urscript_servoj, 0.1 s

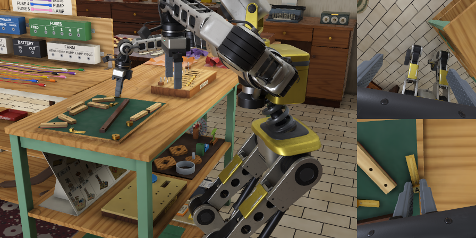R joints 70 81 -76 82 -97 73 24, 436 -544 788, 18 -7 -98, -38 -93 0, 13. L joints 125 46 -89 114 123 -103 72, 333 160 1040, 0 0 -100, 0 -100 0, 110. Torso joints 293. Base. Camera 571 1342 1371, -20 -92 -35, -98 21 1
servoj([1.2132, 1.4172, -1.3316, 1.4355, -1.6845, 1.2685, 0.4183]) # right
rq_move(225) # right
servoj([2.1752, 0.7944, -1.5500, 1.9864, 2.1519, -1.7981, 1.2646]) # left
rq_move(0) # left
set_torso([0.293])
set_base([0.000, 0.000, 0.0000])

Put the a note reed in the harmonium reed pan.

servoj([1.2380, 1.4433, -1.3094, 1.4591, -1.6786, 1.3146, 0.4117]) # right
rq_move(254) # right
servoj([2.1755, 0.7950, -1.5498, 1.9873, 2.1521, -1.7980, 1.2650]) # left
set_base([0.000, 0.000, 0.0004])
